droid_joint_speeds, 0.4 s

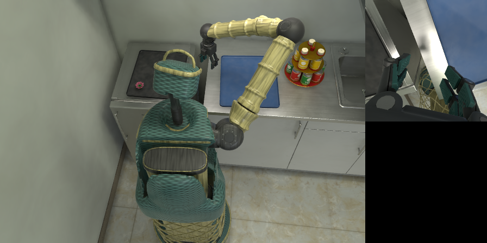R joints 136 32 45 116 -59 -63 101, 642 -115 162, 0 -1 -100, -65 -76 1, 74. Torso joints 654. Base. Camera -721 -163 1602, 54 10 -83, 7 -99 -8

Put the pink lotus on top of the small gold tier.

[-0.16, -0.42, 0.16, -0.11, 0.05, 0.15, 0.27, 0.34, 0.000, 0.000, 0.000, 0.000]
